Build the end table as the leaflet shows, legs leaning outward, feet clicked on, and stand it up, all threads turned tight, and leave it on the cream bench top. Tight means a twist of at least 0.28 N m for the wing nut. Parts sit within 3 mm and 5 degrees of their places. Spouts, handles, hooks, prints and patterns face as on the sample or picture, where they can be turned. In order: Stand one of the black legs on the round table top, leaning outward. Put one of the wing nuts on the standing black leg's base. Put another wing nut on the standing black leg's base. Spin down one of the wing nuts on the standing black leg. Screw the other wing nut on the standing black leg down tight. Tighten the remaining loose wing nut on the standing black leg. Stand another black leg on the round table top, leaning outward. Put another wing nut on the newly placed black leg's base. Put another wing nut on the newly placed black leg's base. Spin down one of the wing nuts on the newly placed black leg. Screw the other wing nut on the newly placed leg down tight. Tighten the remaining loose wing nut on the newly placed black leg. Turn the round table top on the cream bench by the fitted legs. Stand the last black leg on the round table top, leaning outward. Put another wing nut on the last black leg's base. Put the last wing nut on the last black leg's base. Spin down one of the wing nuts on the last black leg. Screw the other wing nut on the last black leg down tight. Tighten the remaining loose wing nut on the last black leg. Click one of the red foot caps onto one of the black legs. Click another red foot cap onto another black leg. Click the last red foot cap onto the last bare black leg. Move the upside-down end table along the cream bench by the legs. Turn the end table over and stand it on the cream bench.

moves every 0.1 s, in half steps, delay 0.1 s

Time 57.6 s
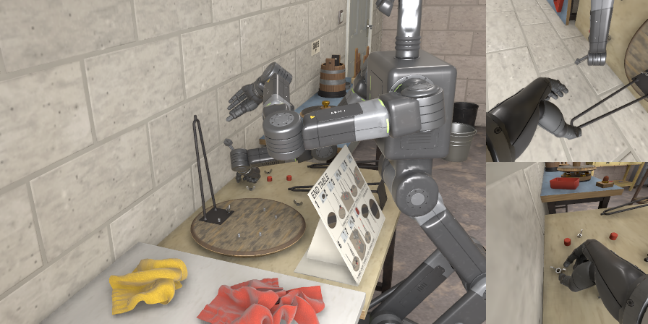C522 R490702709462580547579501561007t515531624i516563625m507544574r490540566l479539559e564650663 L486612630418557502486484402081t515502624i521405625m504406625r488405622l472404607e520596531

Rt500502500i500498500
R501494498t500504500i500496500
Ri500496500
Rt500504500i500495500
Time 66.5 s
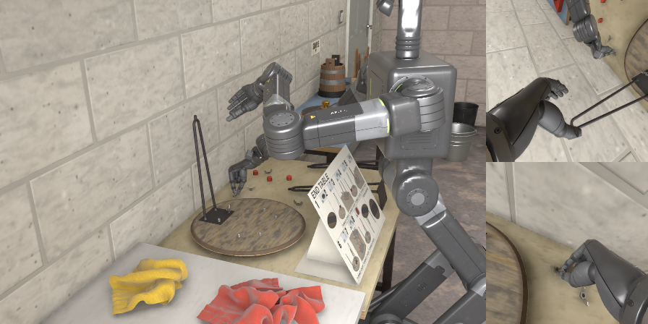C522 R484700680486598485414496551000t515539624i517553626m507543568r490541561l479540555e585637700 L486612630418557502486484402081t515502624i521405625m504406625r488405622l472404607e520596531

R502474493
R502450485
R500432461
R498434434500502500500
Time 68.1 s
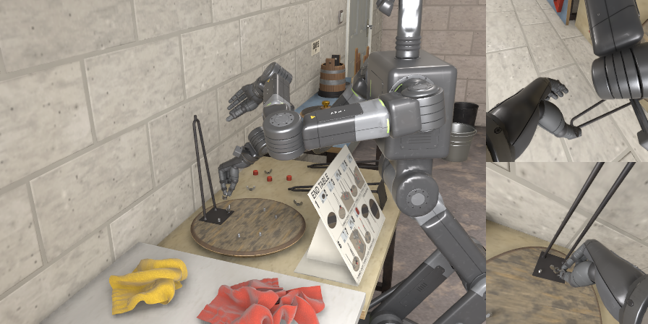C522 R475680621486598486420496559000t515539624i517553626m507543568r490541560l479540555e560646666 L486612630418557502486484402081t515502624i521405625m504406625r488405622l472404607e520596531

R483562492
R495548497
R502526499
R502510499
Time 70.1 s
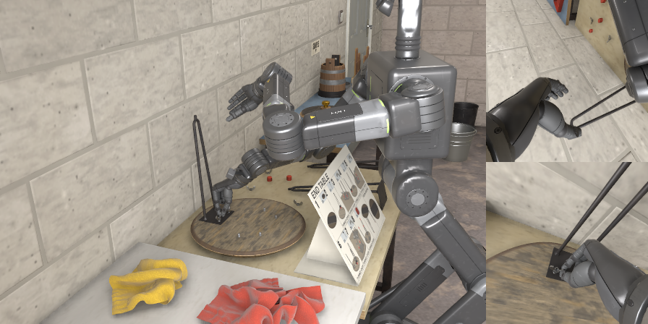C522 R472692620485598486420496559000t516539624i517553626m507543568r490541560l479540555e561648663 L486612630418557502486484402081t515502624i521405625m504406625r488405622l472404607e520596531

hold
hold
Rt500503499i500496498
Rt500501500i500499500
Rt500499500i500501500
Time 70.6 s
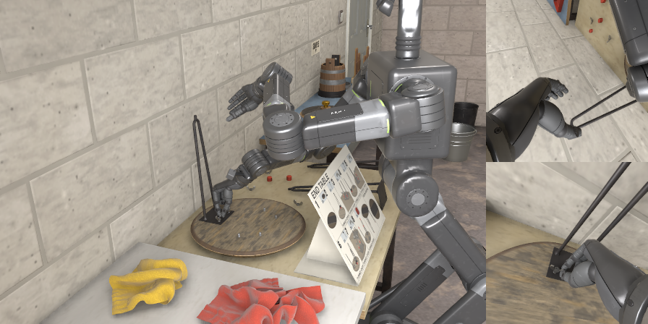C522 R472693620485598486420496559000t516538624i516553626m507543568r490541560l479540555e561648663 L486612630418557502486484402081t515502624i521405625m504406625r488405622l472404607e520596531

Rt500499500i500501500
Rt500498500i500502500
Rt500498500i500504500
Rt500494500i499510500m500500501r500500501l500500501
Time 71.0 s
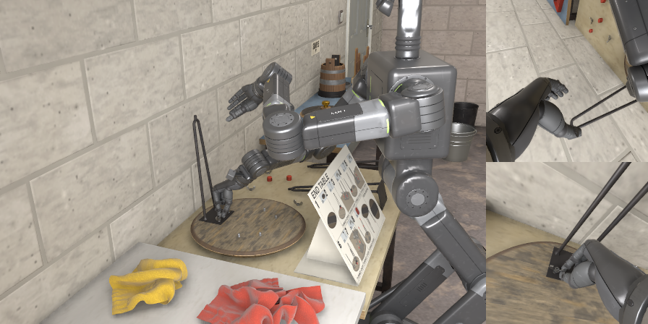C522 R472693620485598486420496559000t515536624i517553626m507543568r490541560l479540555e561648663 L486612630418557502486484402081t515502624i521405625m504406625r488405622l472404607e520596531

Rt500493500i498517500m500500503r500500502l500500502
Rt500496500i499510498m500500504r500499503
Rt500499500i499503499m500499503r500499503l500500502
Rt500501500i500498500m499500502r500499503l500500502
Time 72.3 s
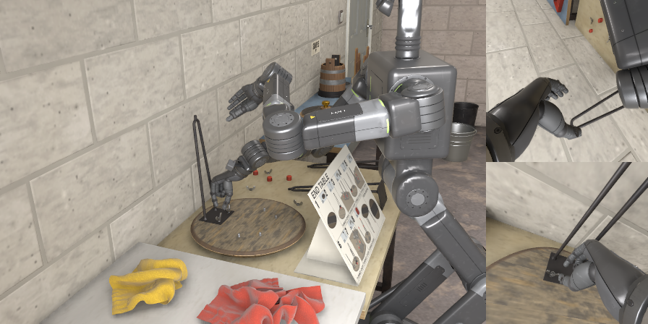C522 R473684620485598486420496559007t515531624i516563625m506543574r490540566l479539559e560647664 L486612630418557502486484402081t515502624i521405625m504406625r488405622l472404607e520596531

hold
hold
Rt514506500i499509501m500502504r500500501
Rt538522491i500540498m499511532r499500517l500498505
Rt548540476i504562486m497554551r496527548l497507528
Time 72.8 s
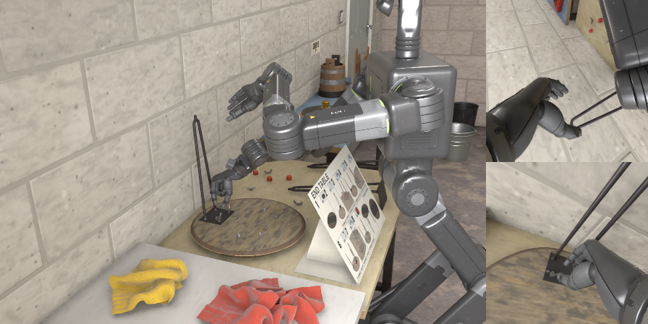C522 R473684620485598486420496559008t534538624i515579627m506544585r490539571l479538561e560647664 L486612630418557502486484402081t515502624i521405625m504406625r488405622l472404607e520596531

Rt533552462i510560475m498598527r493579545l488542544
Rt502552458i509538475m500594492r494597513l477575523
Rt493533471i507518484r496573482l484570497
Rt495513488i503504497m501511492r500531485l494532489
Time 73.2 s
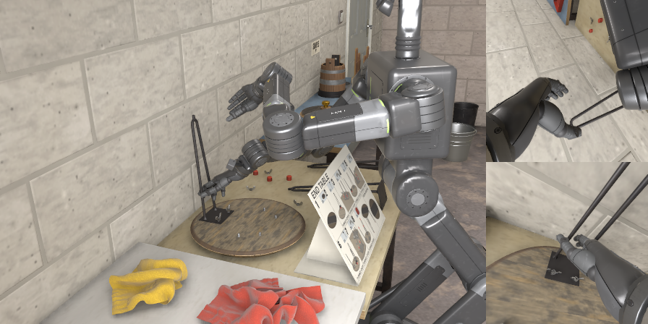C522 R473684619485598486419497559030t562601575i526642599m504650605r486630611l459613594e560647663 L486612630418557502486484402081t515502624i521405625m504406625r488405622l472404607e520596531

Rt499499501i498491509m500493506l500508494
Rt497485511i491461526m499453521r498483507l501495504
Rt488472514i491429526m500411500r500435505l506466511
Rt476462508i495423513m502413466r502413473l515432494
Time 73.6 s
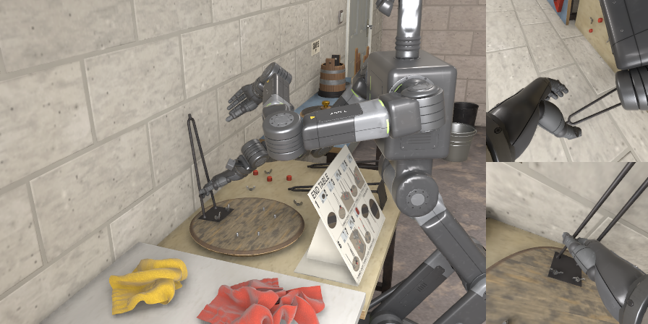C522 R473684620485598486419496559000t552581588i516586628m504574619r486583619l465590603e560647664 L486612630418557502486484402081t515502624i521405625m504406625r488405622l472404607e520596531

R502496499t466458494i500449500m503449452r504436450l517436465
Rt476472492m502485470l505464461
Ri500495499r501497483l505493474
Rt495497498i500497499m500499494r501499494l503500491
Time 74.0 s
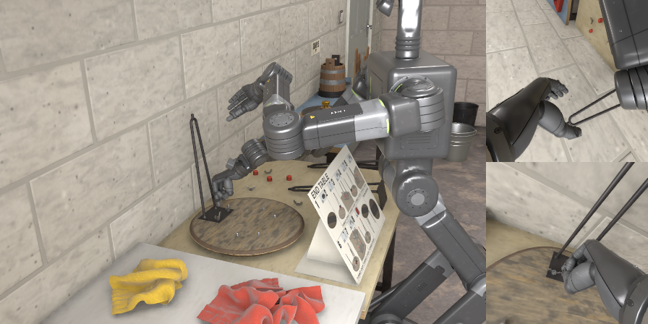C522 R473684620485598486420496559000t524547582i517551625m506544578r490540570l477538564e560647664 L486612630418557502486484402081t515502624i521405625m504406625r488405622l472404607e520596531

Rt497497499i500496499r500500496l501501496
R503496495502498501500
R507494488510492508500i500499500l500500499e497496505
R511490478518486514500
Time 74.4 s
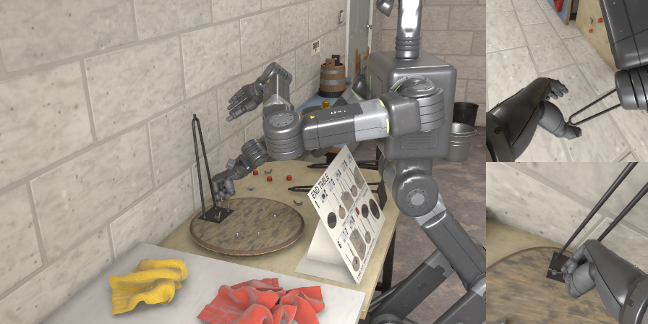C522 R473684620484598488419494558000t521545581i517548625m506543574r490540566l478539560e560647664 L486612630418557502486484402081t515502624i521405625m504406625r488405622l472404607e520596531

R513488472526480518500
R514496469526478520500
R515510471526480520500
R513524478519484516500
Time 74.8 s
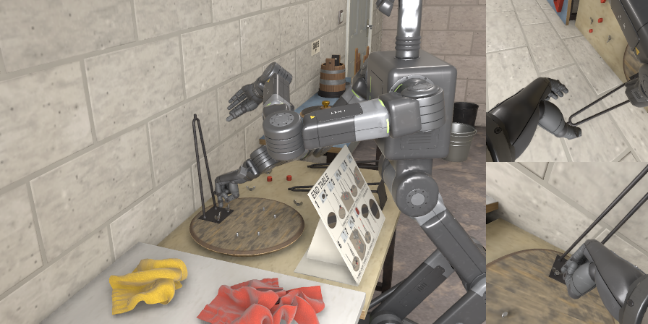C522 R475684614471596503414473543000t521544581i517548625m506543574r490540566l478539559e561647664 L486612630418557502486484402081t515502624i521405625m504406625r488405622l472404607e520596531

R506530486511490509500
R503526495505496503500
hold
R502502499
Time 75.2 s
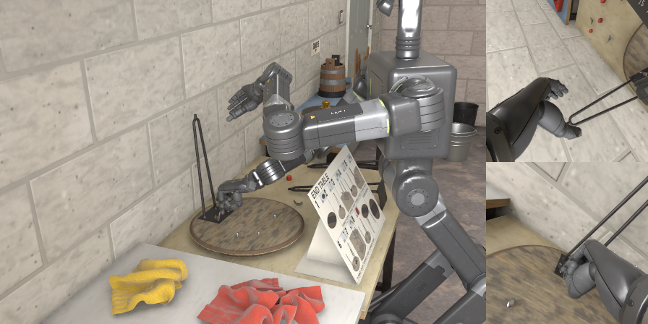C522 R475688614469595505413470539000t521544581i517548625m506543574r490540566l478539559e562649663 L486612630418557502486484402081t515502624i521405625m504406625r488405622l472404607e520596531

hold
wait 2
R497514505
R494528508
R490528503
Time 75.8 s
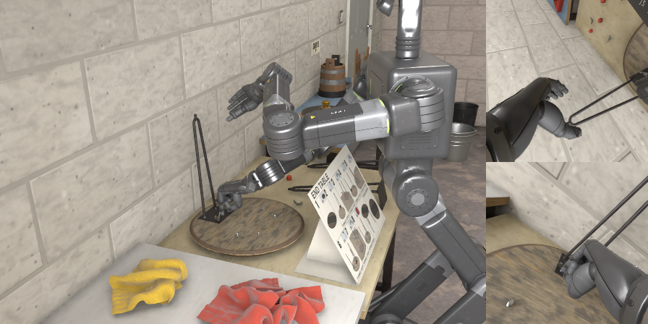C522 R475691614469595505413470539000t521544581i517548625m506543574r490540566l478539559e562649663 L486612630418557502486484402081t515502624i521405625m504406625r488405622l472404607e520596531

R485512492
R473502493
R463498500
R462498514e477484498
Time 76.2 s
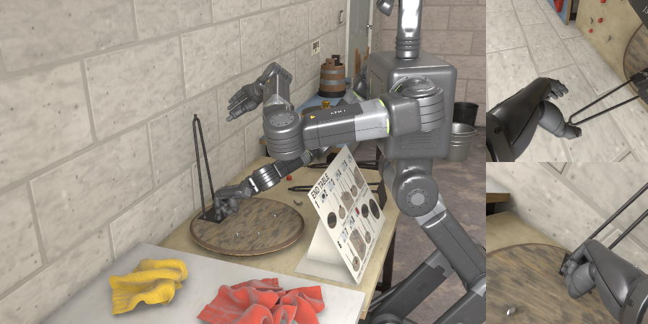C522 R469693614469595505413470539000t521544580i518545623m506543574r490540566l478539559e560648660 L486612630418557502486484402081t515502624i521405625m504406625r488405622l472404607e520596531

R471496524
R487496537
R503496541i499505502
R523498537
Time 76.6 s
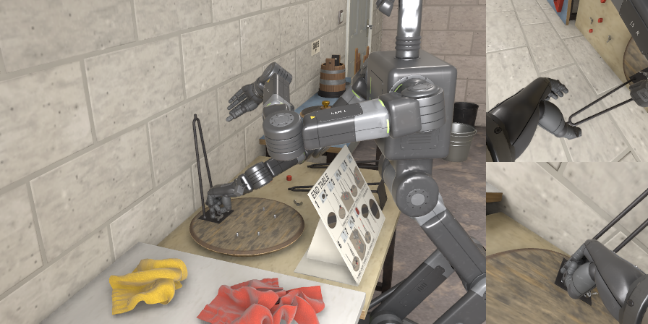C522 R467693620469595505413470539000t521544580i517547624m506543574r490540566l478539559e559646663 L486612630418557502486484402081t515502624i521405625m504406625r488405622l472404607e520596531

R535498530i499505502
R544498515
R546500500
R538498481i500501500
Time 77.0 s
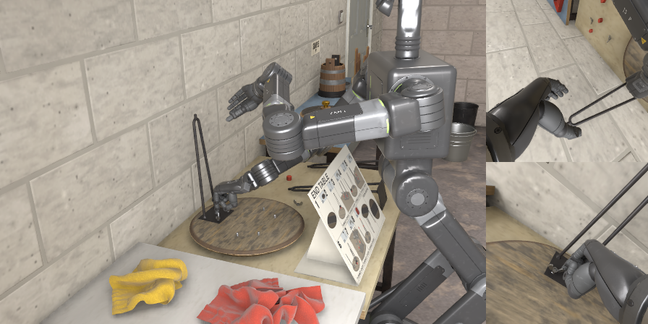C522 R473693623469595505413470539000t521544581i516554626m506543574r490540566l478539559e564648668 L486612630418557502486484402081t515502624i521405625m504406625r488405622l472404607e520596531

R529500469i500499500
R510498460i501496499e491504475
R493498458e481500470
R475498463e474494466
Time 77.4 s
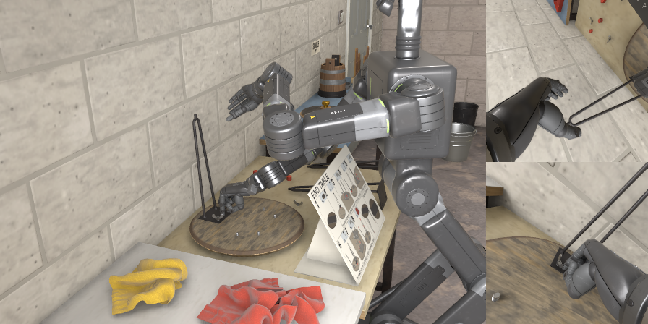C522 R476693617469595505413470539000t521544581i516553626m506543574r490540566l478539559e564649665 L486612630418557502486484402081t515502624i521405625m504406625r488405622l472404607e520596531

R465498472i501496499
R459498486i501496499
R457496501i501496498
R467496522i500499499
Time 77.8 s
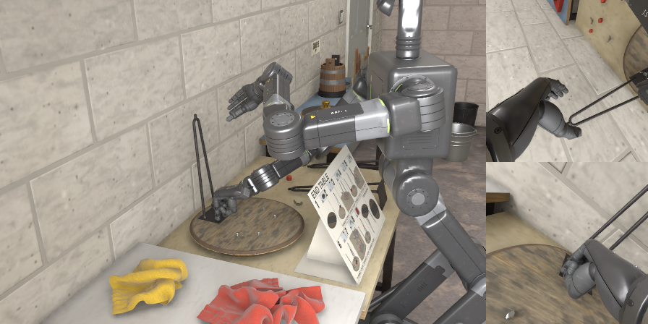C522 R469693614470595505413470539000t521544581i518543623m506543574r490540566l478539559e559648660 L486612630418557502486484402081t515502624i521405625m504406625r488405622l472404607e520596531

R479496531i499500500
R498498540i499503502
R513498540
R530498535i499504502
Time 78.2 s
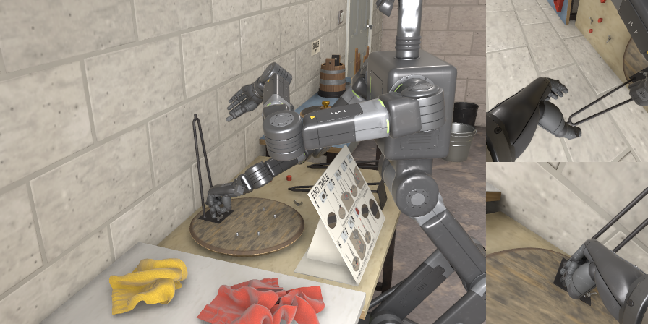C522 R467693619469595505413470539000t521544580i518543623m506543574r490540566l478539559e560647664 L486612630418557502486484402081t515502624i521405625m504406625r488405622l472404607e520596531

R540498524i499505501
R548500508i499504501e523506525
R545500490i499504501e518508512
R534500472i499504501e509508495
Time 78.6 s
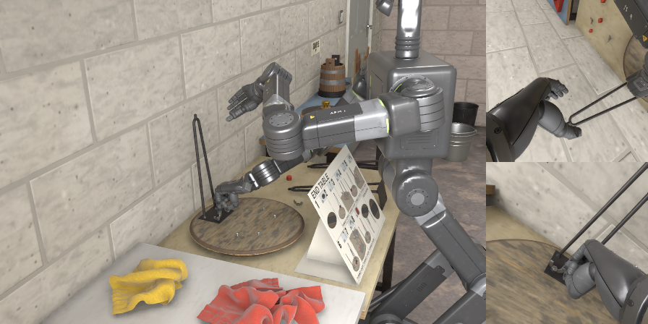C522 R474693622469595505413470539000t521544580i517548625m506543574r490540566l478539559e564648669 L486612631418557502486484402081t515502624i521405625m504406625r488405622l472404607e520596531

R519500462
R499498459
R483498461
R467496472
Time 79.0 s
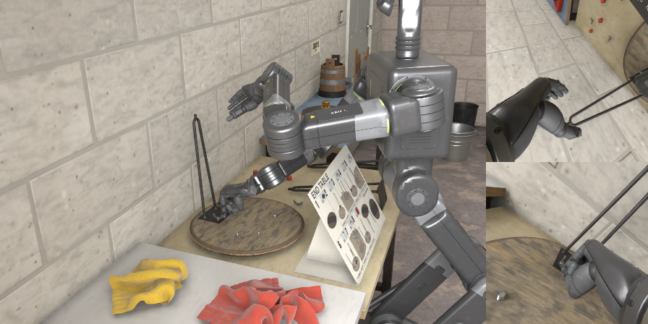C522 R475694616469595505413470539000t521544580i517548625m506543574r490540566l478539559e563649664 L486612630418557502486484402081t515502624i521405625m504406625r488405622l472404607e520596531

R460496482
R460496497
R462498514
R477498529i499505502
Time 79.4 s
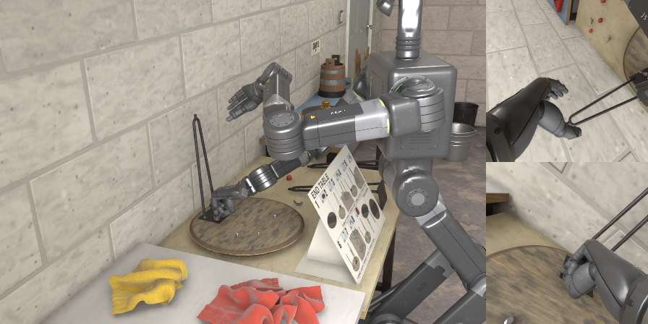C522 R467694615469595505413470539000t521544580i518546624m506543574r490540566l478539559e559648660 L486612630418557502486484402081t515502624i521405625m504406625r488405622l472404607e520596531

R490498538
R507498542i499506502e510496537
R523498537e517498539
R537498527e523502537
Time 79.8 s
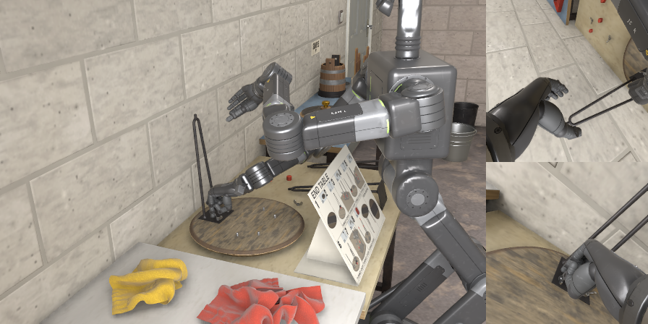C522 R467693621469595505413470539000t521544580i517551625m506543574r490540566l478539559e560647665 L486612630418557502486484402081t515502624i521405625m504406625r488405622l472404607e520596531

R545500515
R545500496
R538498479i500496499
R523498465i501495498
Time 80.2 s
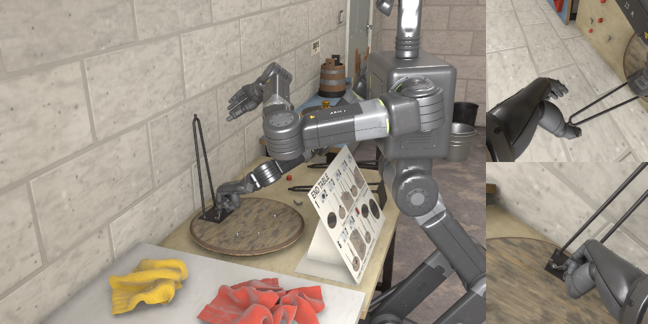C522 R476694621469595505413470539000t521544580i516554626m506543574r490540566l478539559e565648668 L486612631418557502486484402081t515502624i521405625m504406625r488405622l472404607e520596531

R507498459i501494498
R489498460i501494498
R476498465
R464496475i501495499
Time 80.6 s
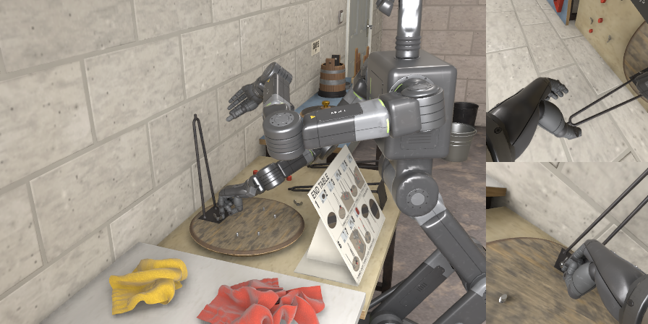C522 R474694615470595505413470539000t521544580i517549625m506543574r490540566l478539559e563649663 L486612630418557502486484402081t515502624i521405625m504406625r488405622l472404607e520596531

R458496489i500501500
R458496507i500501500
R467496522
R484498533i499504502e494490522
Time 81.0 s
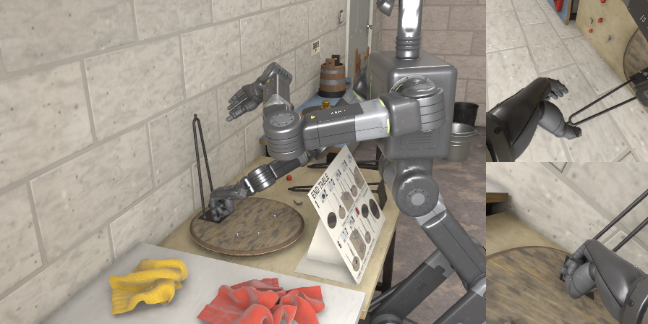C522 R466694616470595505413470539000t521544580i518543622m506543574r490540566l478539559e559648660 L486612630418557502486484402081t515502624i521405625m504406625r488405622l472404607e520596531

R498498540i499505502e503492534
R517498539i499504501
R532498533
R543498519i499504501
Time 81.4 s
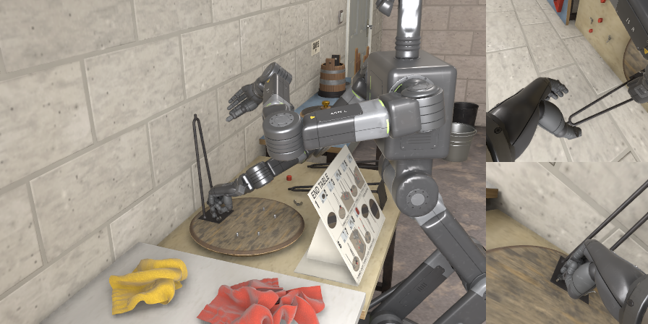C522 R469694622469595505413470539000t521544580i517549624m506543574r490540566l478539559e561647666 L486612630418557502486484402081t515502624i521405625m504406625r488405622l472404607e520596531

R547500506i499504501
R542500486i501495499
R532498473i501492497
R514498461i502489496
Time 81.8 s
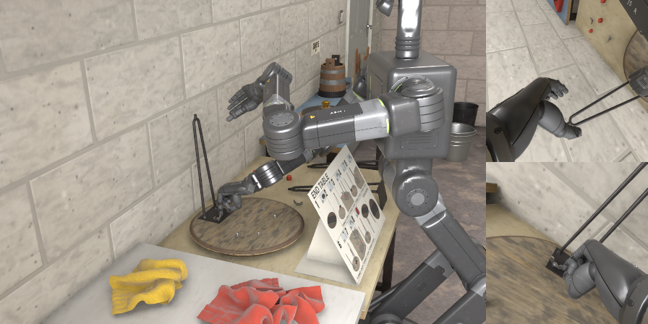C522 R476694620469595505413470539000t521544580i517548624m506543574r490540566l478539559e565649668 L486612631418557502486484402081t515502624i521405625m504406625r488405622l472404607e520596531

R499498459i501491497
R479498462i500498499
R467498470i501496498
R459496486i501495497e471486477
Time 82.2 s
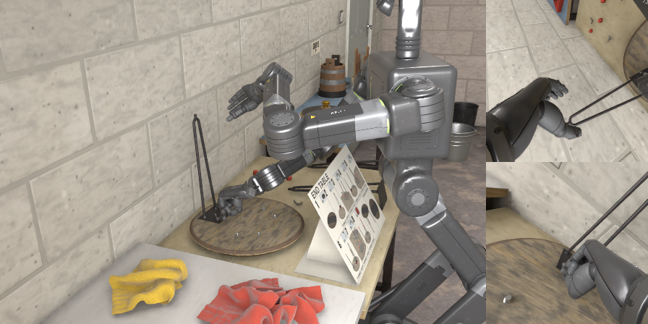C522 R473694614469595505413470539000t521543580i518543623m506543574r490540566l478539559e562649661 L486612630418557502486484402081t515502624i521405625m504406625r488405622l472404607e520596531

R461496500i500499499e474484488
R471496514i500501500
R484498517
Ri499505502
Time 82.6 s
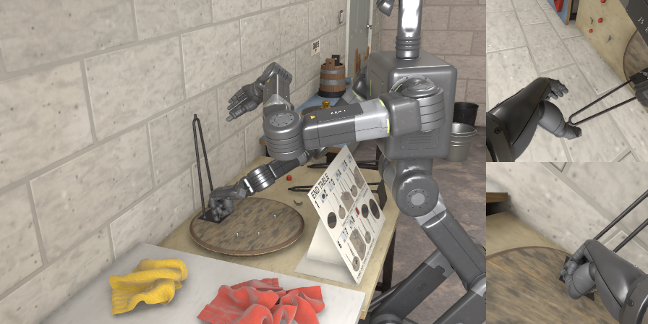C522 R467694615469595505413470539000t521544580i519539620m506543574r490540566l478539559e559647660 L486612630418557502486484402081t515502624i521405625m504406625r488405622l472404607e520596531

R498500507
Ri499506502
hold
hold
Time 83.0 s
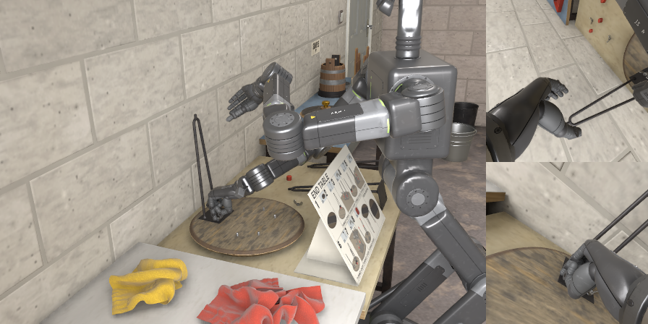C522 R467694616469595505413470539000t521544580i519540620m506543574r490540566l478539559e559647660 L486612630418557502486484402081t515502624i521405625m504406625r488405622l472404607e520596531

R501498504
R500500508i499504502
R501500512
R500500515i499503502
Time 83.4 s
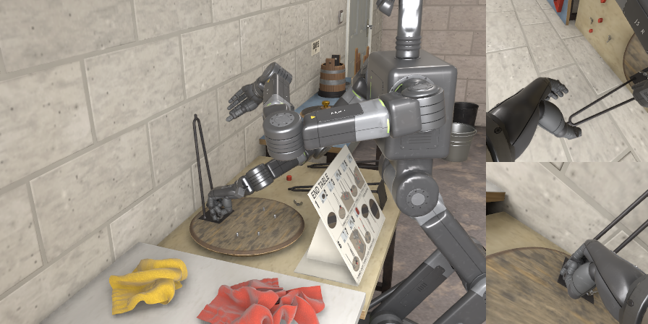C522 R467694616469595505413470539000t521544580i519539620m506543574r490540566l478539559e559647661 L486612630418557502486484402081t515502624i521405625m504406625r488405622l472404607e520596531

R502498499500500500500i499503502
hold
R501498498
L502498499
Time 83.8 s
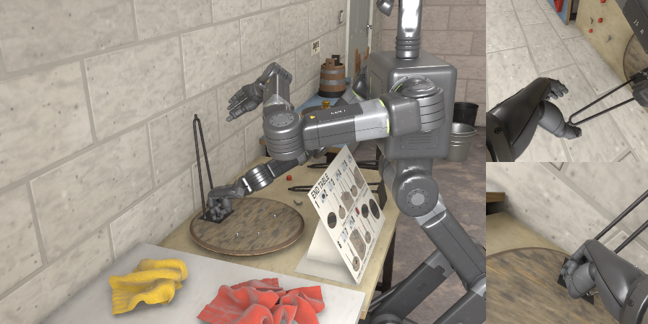C522 R466694616469595504413470539000t521544580i519540621m506543574r490540566l478539559e559647661 L486612630418557502486484402081t515502624i521405625m504406625r488405622l472404607e520596531

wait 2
R501500502
R502498508501502502500
R503498512
R503498512
hold
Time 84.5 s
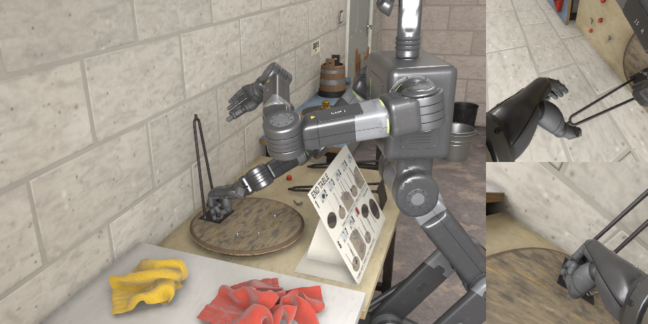C522 R466694616468595504413469539000t521544580i519539621m506543574r490540566l478539559e559647661 L486612630418557502486484402081t515502624i521405625m504406625r488405622l472404607e520596531

R503498510
hold
Ri499504502
hold
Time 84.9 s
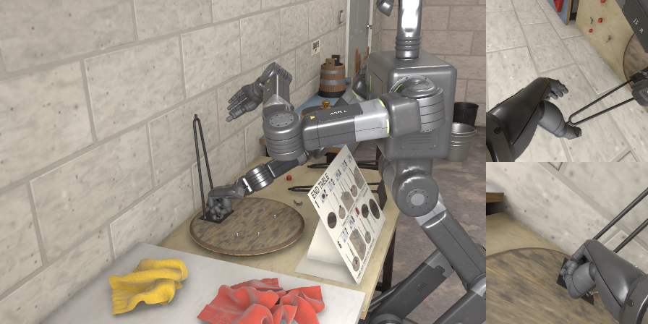C522 R466694616468595504413469539000t521544580i519539621m506543574r490540566l478539559e559647661 L486612630418557502486484402081t515502624i521405625m504406625r488405622l472404607e520596531

R505490505
R511474495i499505502
R526460503
R545458527i499504502
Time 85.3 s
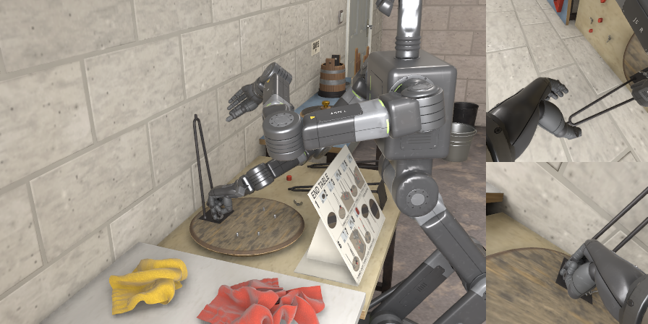C522 R468690616468595505414469540000t521544580i518543622m506543574r490540566l478539559e560647662 L486612630418557502486484402081t515502624i521405625m504406625r488405622l472404607e520596531

R560472554i499504502
R565484563e548498576
R557496555i500502501e543496565
R542504540e534496547
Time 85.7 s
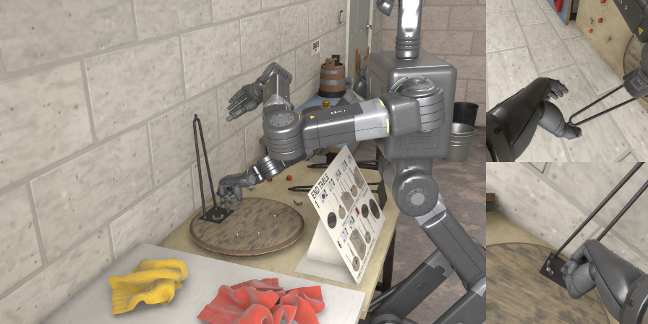C522 R479687627468595505414469540000t521544580i517548624m506543574r490540566l478539559e568647675 L486612631418557502486484402081t515502624i521405625m504406625r488405622l472404607e520596531

R527508524e522500527
R513504511e511500511
Re503500503
hold
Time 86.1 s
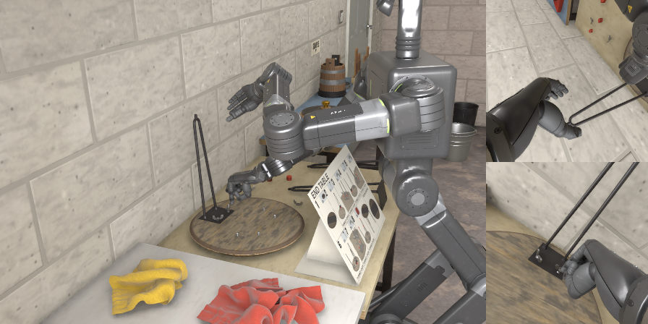C522 R483688630469595505413469540000t521544580i518548625m506543574r490540566l478539559e571647679 L486612630418557502486484402081t515502624i521405625m504406625r488405622l472404607e520596531

R501498498
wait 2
R501516498
R501530496
R495530491
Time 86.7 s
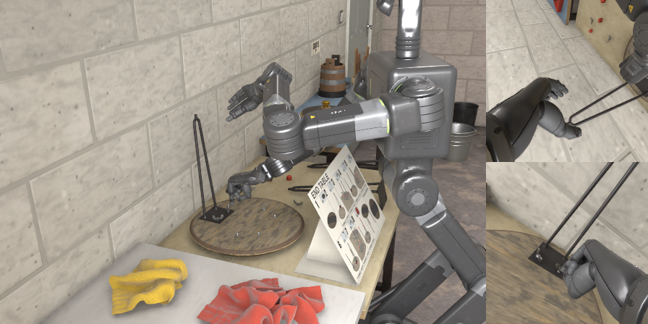C522 R483692630469595505413469540000t521544580i518548625m506543574r490540566l478539559e572648678 L486612630418557502486484402081t515502624i521405625m504406625r488405622l472404607e520596531

R488514487
R475502486
R465498493
R462498506
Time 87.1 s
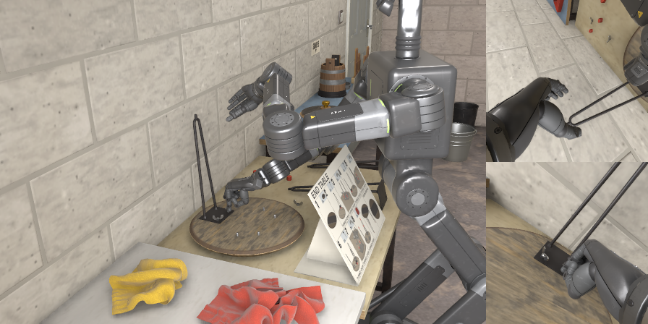C522 R478693628469595505413469540000t521544580i518545624m506543574r490540566l478539559e569649674 L486612630418557502486484402081t515502624i521405625m504406625r488405622l472404607e520596531

R465496518
R481496530i499504501e492486517
R494496539
R514498538
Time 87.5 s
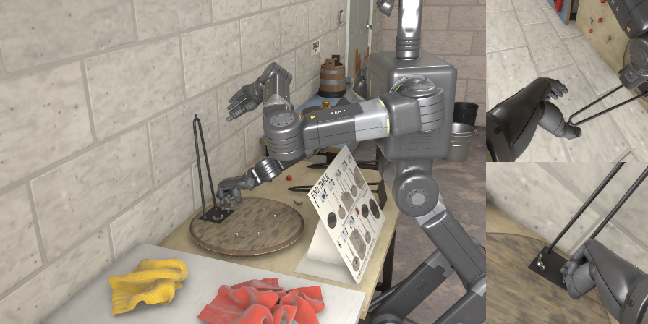C522 R474693634469595505413469539000t521544580i518545623m506543574r490540566l478539559e567646676 L486612630418557502486484402081t515502624i521405625m504406625r488405622l472404607e520596531

R530498533
R541498520
R544500509i499504501
R543500490
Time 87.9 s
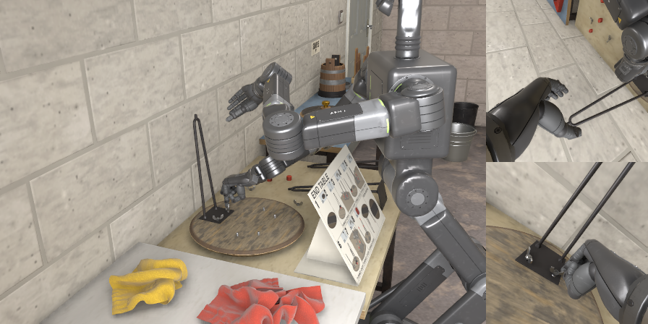C522 R480693637468595505414469540000t521544580i517548624m506543574r490540566l478539559e572646681 L486612630418557502486484402081t515502624i521405625m504406625r488405622l472404607e520596531

R535500478i499504501
R521498463i499503501
R505498459e487508477
R487498460
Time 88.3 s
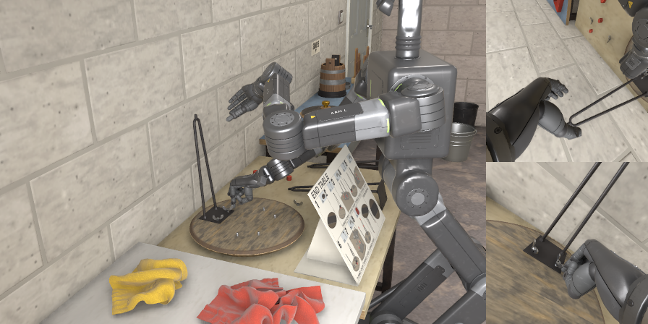C522 R484693633469595505414469540000t521544580i517551625m506543574r490540566l478539559e574648679 L486612630418557502486484402081t515502624i521405625m504406625r488405622l472404607e520596531

R473498468
R463498479i500499500
R458496491i500499500
R461496509
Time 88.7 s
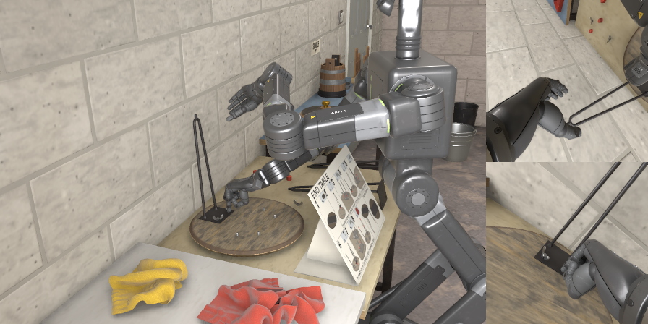C522 R478694628469595505413469540000t521544580i517547624m506543574r490540566l478539559e569648674 L486612630418557502486484402081t515502624i521405625m504406625r488405622l472404607e520596531

R469496523
R485498535
R500498539i499504501
R518498536i499504501
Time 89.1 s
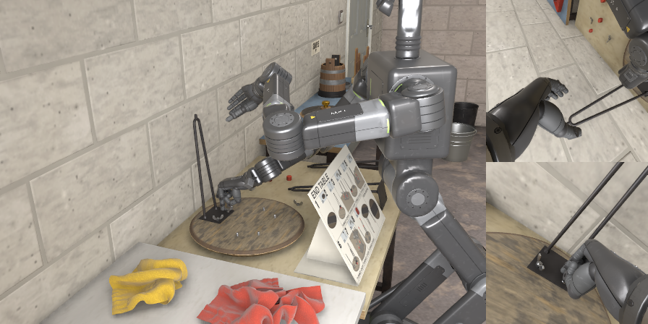C522 R474693634469595505413469539000t521544580i518546624m506543574r490540566l478539559e568647676 L486612630418557502486484402081t515502624i521405625m504406625r488405622l472404607e520596531

R531498531e522494533
R540498518i499505501e524496529
R545500504i499505501e524500520
R542500486e520506505
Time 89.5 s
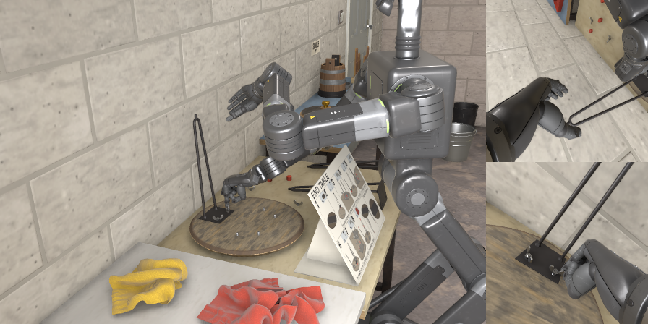C522 R481693637468595505414469540000t521544580i517549625m506543574r490540566l478539559e572646682 L486612630418557502486484402081t515502624i521405625m504406625r488405622l472404607e520596531

R534500474e511510493
R517500462i499502500e499512480
R501498458i500501500e488512472
R483498461e479508468
